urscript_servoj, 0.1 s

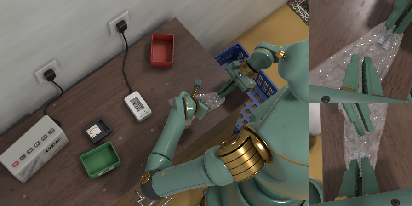R joints 25 32 -59 105 -128 49 -57, 344 7 786, 7 79 -61, 100 -9 0, 6. L joints 34 44 -65 111 -142 59 -37, 368 89 778, 13 -55 -83, -97 -24 0, 7. Torso joints 338. Camera -104 618 2502, 31 -21 -93, -61 -79 -2
servoj([0.4320, 0.5660, -1.0361, 1.8266, -2.2347, 0.8621, -0.9916]) # right
rq_move(241) # right
servoj([0.5856, 0.7653, -1.1425, 1.9420, -2.4802, 1.0358, -0.6413]) # left
rq_move(239) # left
set_torso([0.338])

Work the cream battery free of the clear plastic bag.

servoj([0.4328, 0.5638, -1.0385, 1.8224, -2.2397, 0.8647, -0.9892]) # right
rq_move(236) # right
servoj([0.5865, 0.7653, -1.1424, 1.9412, -2.4791, 1.0362, -0.6421]) # left
rq_move(235) # left
